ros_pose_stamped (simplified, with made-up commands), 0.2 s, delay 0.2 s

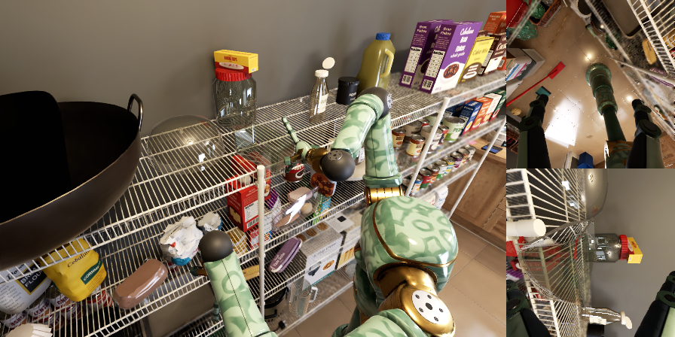R 317 -117 1793, 77 -62 -14, 11 -9 99, 83, tips 0 -73 79, 0 73 80. L 399 170 1545, 0 0 -100, 0 -100 0, 83, tips 0 50 96, 0 -49 97. Camera 244 457 2122, 21 -79 -57, -97 -24 -2
right_pose: {position: {x: 0.3172, y: -0.1171, z: 1.7925}, orientation: {x: 0.682, y: 0.328, z: 0.283, w: 0.590}}
right_gripper: {position: 0.0832}
right_thumb: {thumb_x: 0.0000, thumb_y: -0.0734, thumb_z: 0.0787}
right_index: {index_x: 0.0000, index_y: 0.0731, index_z: 0.0796}
left_pose: {position: {x: 0.3988, y: 0.1700, z: 1.5449}, orientation: {x: 1.000, y: 0.000, z: -0.001, w: 0.000}}
left_gripper: {position: 0.0832}
left_thumb: {thumb_x: 0.0000, thumb_y: 0.0497, thumb_z: 0.0964}
left_index: {index_x: 0.0000, index_y: -0.0494, index_z: 0.0967}

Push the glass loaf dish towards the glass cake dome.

right_pose: {position: {x: 0.3423, y: -0.1312, z: 1.8042}, orientation: {x: 0.675, y: 0.342, z: 0.294, w: 0.584}}
right_thumb: {thumb_x: 0.0000, thumb_y: -0.0735, thumb_z: 0.0782}
right_index: {index_x: 0.0000, index_y: 0.0738, index_z: 0.0795}
left_pose: {position: {x: 0.3986, y: 0.1688, z: 1.5451}, orientation: {x: 1.000, y: 0.000, z: 0.000, w: 0.000}}
